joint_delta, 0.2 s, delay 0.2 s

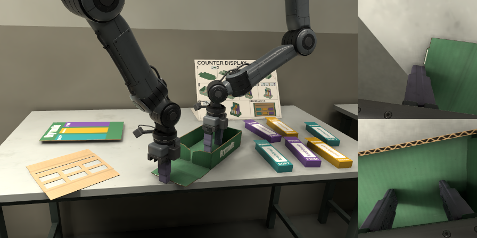R joints -15 9 -60 83 23 -66 -146, 125 1 15, 0 0 -100, 10 -100 0, 70. L joints 15 56 -98 98 -11 -40 -73, 105 290 12, 0 -1 -100, 9 -100 1, 0. Torso joints 678. Base. Camera -410 855 481, 60 -72 -34, -76 -65 3

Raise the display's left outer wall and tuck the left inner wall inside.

R501497503489496508501500 L493546494508559645459500 B500500500
